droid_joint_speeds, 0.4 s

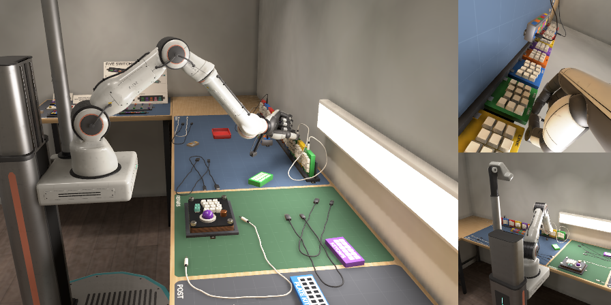R joints -14 48 92 -22 -50 -44, 866 278 114, 96 0 -27, 0 100 2, 0, tips 25 54 155, 26 76 157, 10 64 89, -15 61 80, -31 59 72. Torso joints 499. Base. Camera 350 -1356 659, 12 93 -35, 99 -13 1

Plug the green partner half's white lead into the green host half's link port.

[0.00, 0.03, -0.01, 0.01, -0.01, -0.01, 1.00, -0.005, 0.000, 0.003, 0.000, -0.002, -0.005, 0.000, 0.000, 0.000, 0.000, 0.000, 0.000, 0.000, 0.000, 0.000, 0.000, 0.000, 0.000, 0.000]
